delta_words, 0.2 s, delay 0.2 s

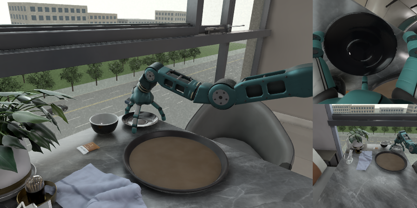R -47 438 906, 0 100 0, 72 0 -70, 148, tips 0 -99 143, 85 49 143, -85 49 143. Camera 448, 1 36 93, 100 -4 0

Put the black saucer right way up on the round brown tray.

R left 7 down 1 away 6 cw 4t500502501i496497503m504498503
